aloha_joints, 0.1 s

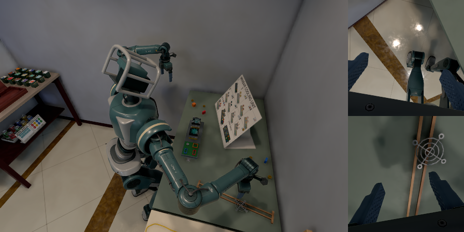R joints 92 98 -95 100 -91 87 40, 324 -551 85, -1 0 -100, -62 -79 0, 69. L joints 136 61 -112 110 -64 100 -133, 385 288 281, 0 0 -100, 0 -100 0, 110. Torso joints 296. Base. Camera -154 -761 1011, 35 63 -69, 86 -51 -2
[2.370, 1.063, -1.955, 1.917, -1.113, 1.752, -2.318, 1.00, 1.606, 1.716, -1.657, 1.743, -1.586, 1.527, 0.690, 0.62, 0.296, 0.000, 0.000, 0.000]

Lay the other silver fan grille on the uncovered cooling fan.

[2.369, 1.063, -1.956, 1.918, -1.113, 1.751, -2.318, 1.00, 1.560, 1.723, -1.677, 1.604, -1.580, 1.466, 0.536, 0.62, 0.296, 0.000, 0.000, 0.000]
